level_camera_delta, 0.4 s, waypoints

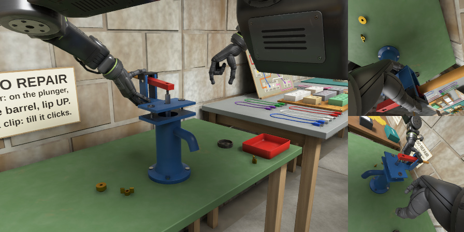R 149 124 845, 0 100 -1, -99 0 15, 26, tips 13 12 104, 13 66 106, 6 37 62, -8 34 55, -18 33 50. L -98 138 847, 73 9 68, -1 -99 13, 81, tips 13 10 103, 19 -95 102, 4 -94 105, -10 -96 100, -24 -82 89. Base. Camera 414, -1 27 96, 100 2 0

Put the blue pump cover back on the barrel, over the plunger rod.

R500500499500500500501t500500500m500500500r500500500l501500499 L501504499499500498497t504457500i497547504m501532500r500523505 B500500500
